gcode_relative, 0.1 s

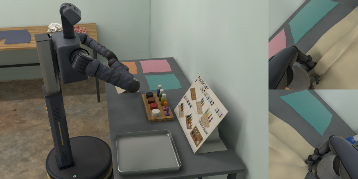R 428 -25 54, 0 -1 -100, 99 -16 0, 0, tips 13 39 123, 24 46 124, 5 53 123, -10 43 56, -22 42 51. L 470 166 14, 1 0 -100, -93 36 -1, 0, tips 16 -36 123, 23 -52 124, 7 -49 124, -9 -40 58, -21 -40 52. Base. Camera -227 -1709 1070, 33 80 -50, 92 -39 -1

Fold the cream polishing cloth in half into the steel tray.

T1 G91 G1 X-0.5 Y0.1 Z2.0 A-0.1 B-0.3 C0.2 S0.0
T2 G91 G1 X0.0 Y0.1 Z2.8
T2 M100 (index) -0.3 1.2 -0.1
T2 M100 (ring) -1.0 -0.7 -0.5
T2 M100 (little) -0.3 -0.9 -0.9
